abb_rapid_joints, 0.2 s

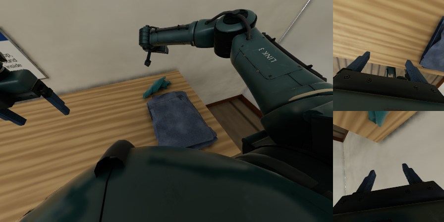R joints 99 16 -113 60 51 -69 -88, 730 -216 1110, 69 -45 -57, 54 84 0, 75. L joints 118 57 -105 116 108 -92 56, 393 239 1142, 0 0 -100, -2 -100 0, 100. Torso joints 476. Base. Head -20 52. Camera 100 -26 1396, 58 -21 -79, -34 -94 0
T_ROB_R: MoveAbsJ [99.2,16.1,-113.5,60.2,50.8,-68.7,-88.4], vmax, fine, tool0;
T_ROB_R: g_MoveTo 74.8;
T_ROB_L: MoveAbsJ [118.4,57.2,-104.7,115.8,107.8,-92.3,56.0], vmax, fine, tool0;
T_ROB_L: g_MoveTo 99.5;
Set_torso [475.6];
Set_base [0.0,0.0,0.0];
Set_head [-20.1,51.9];

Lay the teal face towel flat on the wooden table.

T_ROB_R: MoveAbsJ [99.0,16.0,-113.5,59.9,50.8,-68.6,-88.4], vmax, fine, tool0;
Set_base [-0.2,0.0,0.0];
